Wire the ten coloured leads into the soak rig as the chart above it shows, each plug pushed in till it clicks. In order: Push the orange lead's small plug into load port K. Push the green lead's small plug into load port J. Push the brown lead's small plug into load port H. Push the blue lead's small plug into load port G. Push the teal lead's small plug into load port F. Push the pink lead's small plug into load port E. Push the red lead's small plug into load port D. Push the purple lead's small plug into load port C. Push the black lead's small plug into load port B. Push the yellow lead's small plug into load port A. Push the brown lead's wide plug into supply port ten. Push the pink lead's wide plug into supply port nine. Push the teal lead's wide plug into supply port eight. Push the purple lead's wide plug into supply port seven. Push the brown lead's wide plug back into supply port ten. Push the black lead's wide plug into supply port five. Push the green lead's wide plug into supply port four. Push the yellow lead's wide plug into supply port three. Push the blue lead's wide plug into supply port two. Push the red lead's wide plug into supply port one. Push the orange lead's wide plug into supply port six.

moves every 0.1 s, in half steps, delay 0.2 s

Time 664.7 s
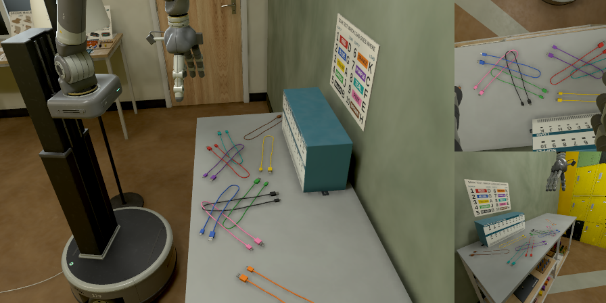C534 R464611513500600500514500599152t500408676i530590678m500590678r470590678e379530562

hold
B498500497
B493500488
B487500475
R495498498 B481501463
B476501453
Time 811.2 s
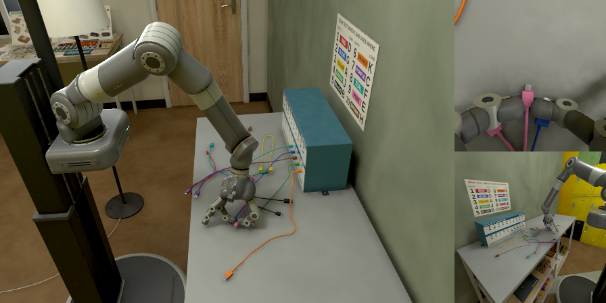C534 R497720466489597477406497534005t500482658i530599674m500510660r470603673e457569465

R492516483t500502499i500499500m500497499
Rt500499500i500499501m500501500r500498501
Rt500498500m500502500r500494504
R497508495t500496500m500504500
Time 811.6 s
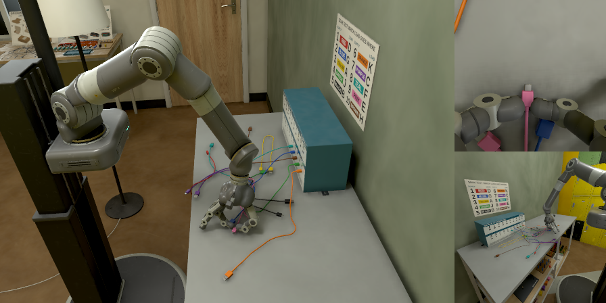C534 R496721463487597479407495536005t500482658i530600674m500510661r470609668e456570461

Rt500495500m500505500
Rt500498500r500495504
Rr500497502
Rt500501500r500495503
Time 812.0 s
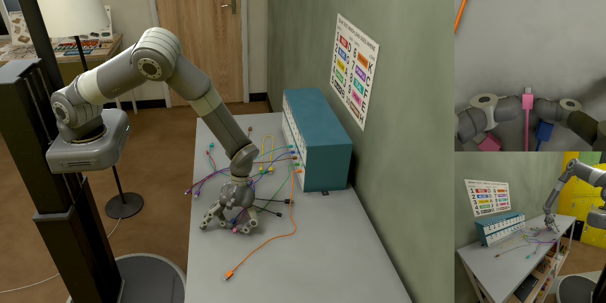C534 R496722462486597479407494536013t500478658i530600674m500515660r470610668e456570460

R495502497r500492505
R498496500r500493505
R502488510r500492505
R509482525495498495500t500501500m500499500r500491505
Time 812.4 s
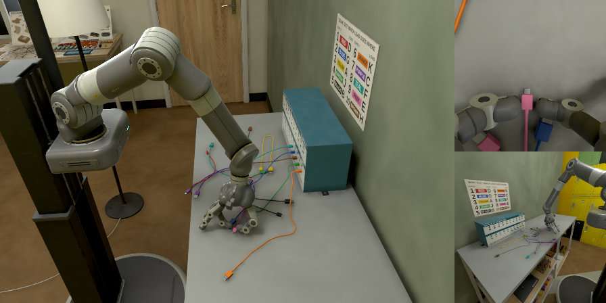C534 R496721462486597479407495536014t500478658i530600674m500516661r470609669e456570460

R514480536
R514482538i500503498m500501500r500501499
R510490527500500498500t500501500i500514492r500514491
R504496511t500501500i500516490r500516490
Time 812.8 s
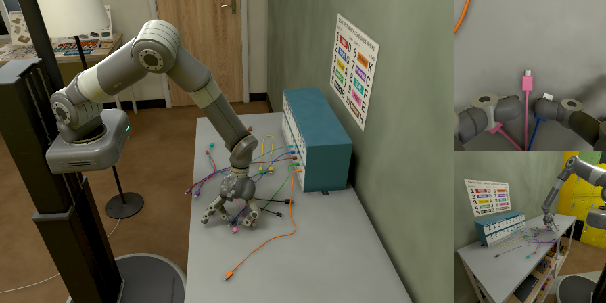C534 R498717468489597477406498535013t500479658i530600674m500515660r470600674e456567465

R500500502i500515489r500516489
Rt500501500i500511491r500512491
Ri500509493m500501500r500508493
R496504489500496500500i500506495
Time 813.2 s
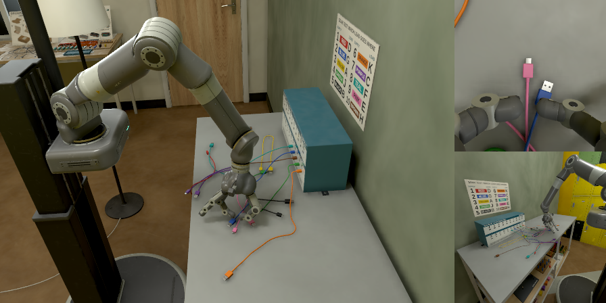C534 R499717470489597477406498535013t500480658i530616664m500517661r470618663e456566467

R492510473500492500500
R488516464500492500500
R488516462500492500500i500503497r500501499
R493518475500494500500i500503497
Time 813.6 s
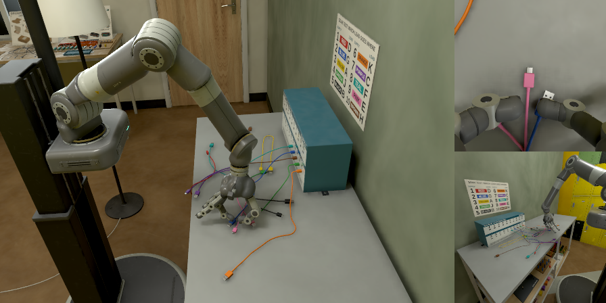C534 R498718466490597476405498532013t500481658i530621660m500517661r470624658e456567466

R496520493i500503497
R501516504
R504508509i500503497
R505504513i500503497
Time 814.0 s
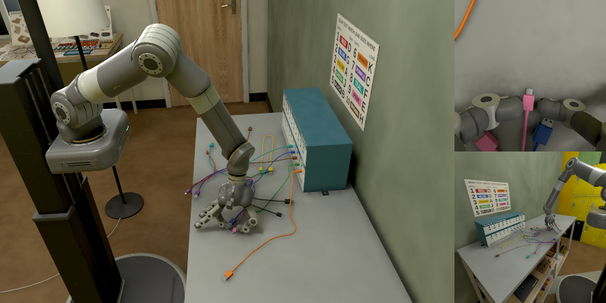C534 R496722462491597476404498529013t500481658i530619662m500517661r470624657e456569463

R505502515i500503497e504504501
R505500515i500504497
R505500513t500501500i500508493m500498500
Rt500502499m500497498r500499501
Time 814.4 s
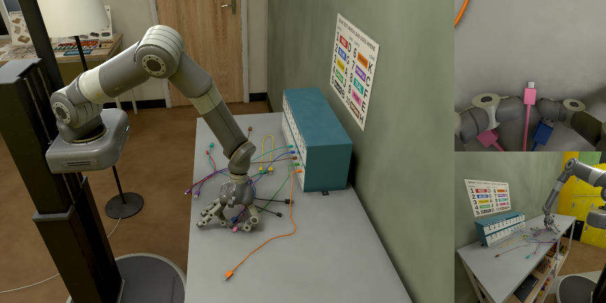C534 R497723465491597476404498529013t500481658i530616664m500517661r470625657e458570464

R500502500t500505497i500503497m500491495r500495505
R499504496t500508496i500498502m500486493r500493506
R499504496t500508496i500494505m500488494
Rt500506497i500493506m500491496r500493506
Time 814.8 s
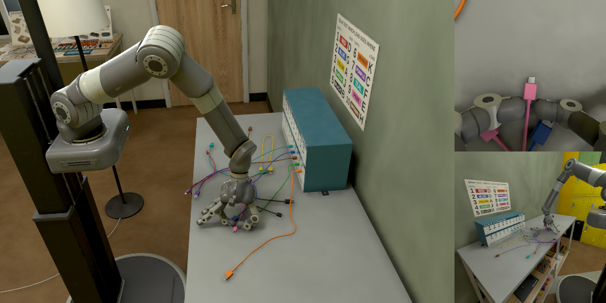C534 R498723466491597476404498529006t500483657i530619662m500513658r470624657e458571465

Rt500505498i500492506m500493497r500493506
Ri500494504m500494497
Rt500504498i500496503r500493506
Rt500508495i500499500m500487493r500493506
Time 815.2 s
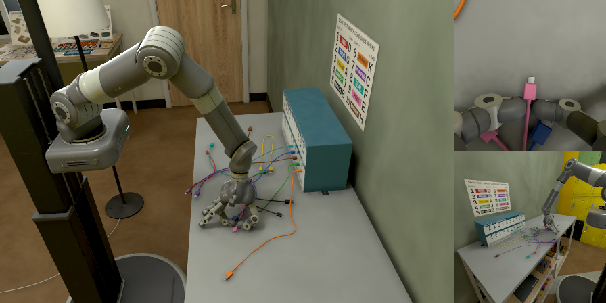C534 R497723466490597476404497529006t500483657i530611668m500513658r470623659e458571464

Rt500513492i500499500m500480488r500492506
R500500498t500514492i500499500m500480487r500490508
R500494498t500515492m500478487r500491507
R502484498t500516491i500505497
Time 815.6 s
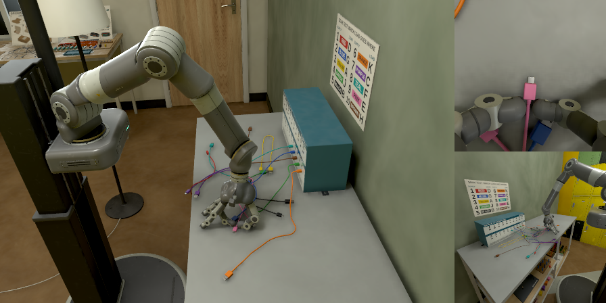C534 R497723466490597477404497529006t500483657i530604672m500512659r470622659e458571464

R502478498r500492506
R500482498t500517488i500505497r500492506
R500492500t500519487m500485493r500492505
Rt500516490m500490498r500492505
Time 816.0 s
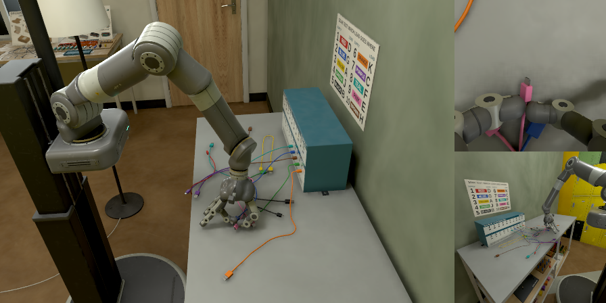C534 R497720466491597476404498529000t500484660i530607671m500503652r470613666e457568464

Rt500512492i500498501m500494501r500492505
Rt500510494m500497503r500492505
Ri500499500r500494503
R499502496t500512492i500499501m500495501r500498501
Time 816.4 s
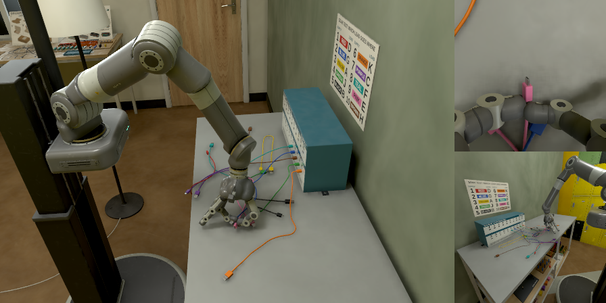C534 R497719466491597476404498529000t500484660i530606671m500503653r470604672e456567465

R499506484t500514490i500497502m500492499
R496508474t500515489i500497501m500490497r500497501
R494510471t500517488i500502499m500488496r500497501
R495512475t500518487m500487495
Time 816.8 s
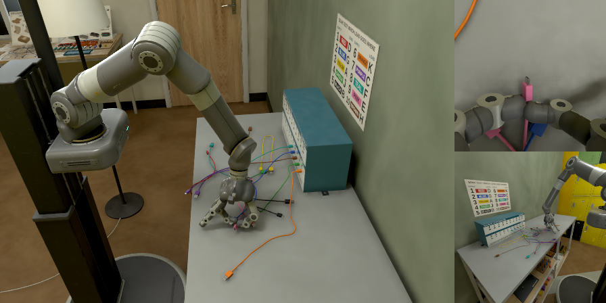C534 R497720464490597476404498529000t500484661i530604673m500503653r470604672e456568464

R496512482t500519486m500486493r500493504
R496512489t500518487i500505496m500487494r500494503
Rt500511492i500510493m500495500r500501499
Rt500501496i500517487m500507505r500506496
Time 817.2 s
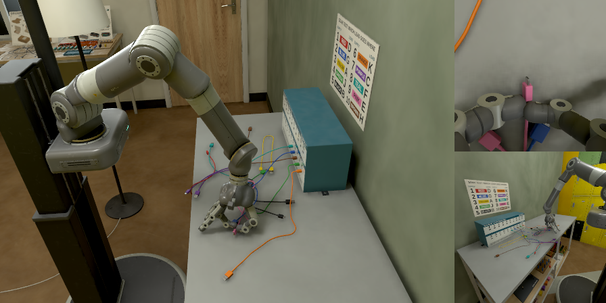C534 R497721461489597478405496530000t500484661i530605672m500503653r470607670e455569460

R496508493t500497498i500515489m500513507r500512492
Rt500496497i500510492m500515507r500513491
Rt500497498m500513505r500512491
Ri500505496m500505502r500509492
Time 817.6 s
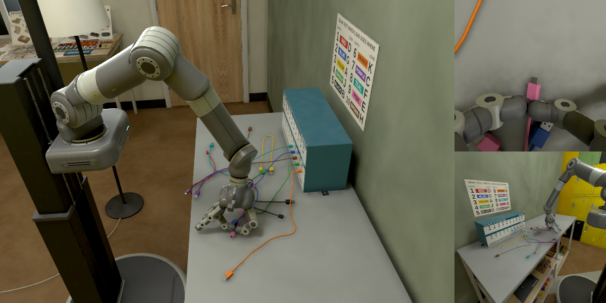C534 R496722459489597477405496530004t500483659i530618663m500511658r470616664e456570460

Rr500503497
R500500500i500505496r500501499
R500494502
R501490506r500502498
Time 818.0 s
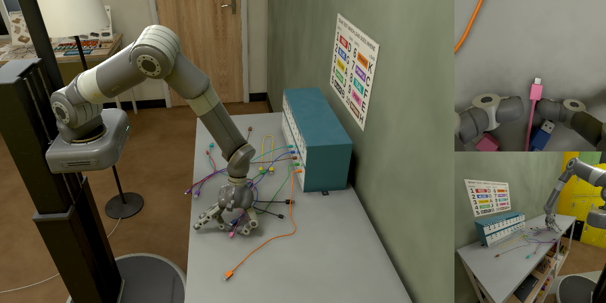C534 R496722460491597476404498529013t500481657i530623659m500517660r470624657e456569461

R505484515m500499500r500502498
R507480521i500502498
R507482525
R507486523
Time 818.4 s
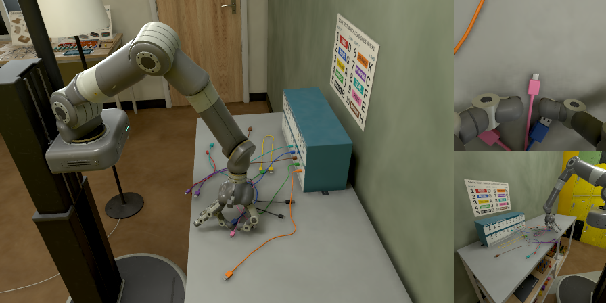C534 R497719462491597476404498529014t500481657i530623659m500518661r470623658e455568462

Ri500503497
hold
R500500500
R500500500
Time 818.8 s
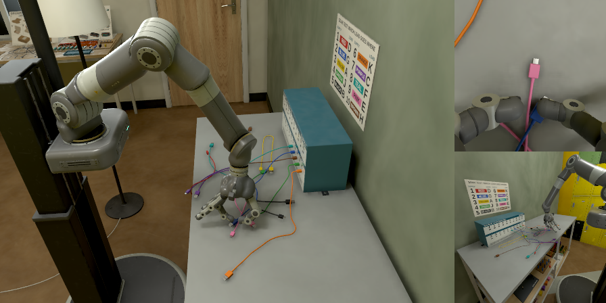C534 R498717466491597476404498529013t500481657i530622659m500517661r470623658e455566465

R497506497i500502498m500498499r500502498
R491518486500504500500t500503499i500501499m500493497r500499500
R487526478500506500500t500501500i500503498m500498499r500502498
R490524484t500504498i500501499m500494497r500501499
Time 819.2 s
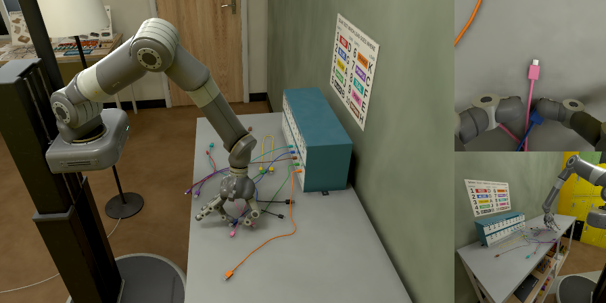C534 R497718465491597476404498529012t500481657i530622660m500516660r470623659e455566465

R496520493t500499501i500503497m500500501r500505496
R499514496t500503499i500498501m500495498r500502498
R500510498t500499501i500502499m500501502r500503497
Rt500501501m500503502r500502498
